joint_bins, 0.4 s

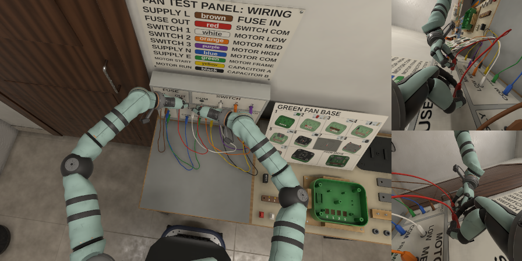R joints 76 32 -53 67 120 -37 -59, 654 39 232, 49 44 -75, 0 87 50, 1, tips 17 28 91, 16 47 91, 6 38 53. L joints 89 50 -75 65 142 -49 -69, 673 115 229, 49 -15 -86, 1 99 -17, 1, tips 16 -29 90, 16 -47 92, 5 -38 53. Torso joints 242. Base. Camera 223 -11 1146, 35 5 -93, 14 -99 0

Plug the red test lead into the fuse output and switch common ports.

130 122 132 117 132 122 121 0 128 128 128 128 128 128 128 128 128 128 128 128 128 128 128 128 0 128 128 128 128 128 128 128 128 128 128 128 128 128
